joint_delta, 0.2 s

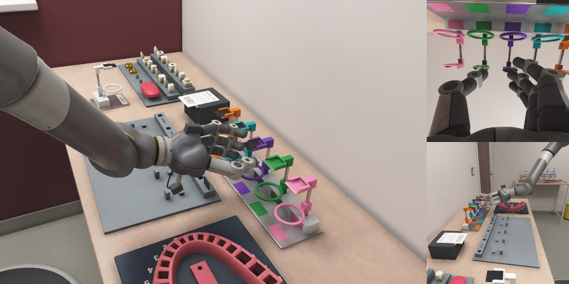R joints 37 74 40 113 -21 -58 -107, 728 132 1002, 84 47 -26, -49 87 0, 41, tips 0 -33 176, 30 39 178, 0 31 178, -30 38 178. Torso joints 924. Base. Camera 722 -516 1463, -8 83 -56, 99 12 4

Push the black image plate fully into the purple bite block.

R490502502488506506500500t500500500i500500500m500500500r500500500 B500500500
